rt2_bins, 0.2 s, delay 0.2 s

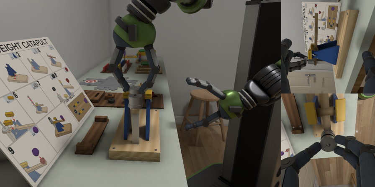R 602 16 936, 0 1 -100, -76 65 1, 22, tips 0 -21 145, 12 20 146, -12 17 146. L 394 8 838, 76 -64 -4, -3 2 -100, 126, tips 0 75 145, 12 -74 147, -12 -74 147. Base. Camera 868 399 1069, -56 -77 -31, -81 59 0

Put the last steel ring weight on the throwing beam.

0 128 128 127 128 128 128 241 128 128 128 128 128 128 128 128 128 128 128 128 128 128 128 0 128 128 128 128 128 128 128 128 128 128 128 128
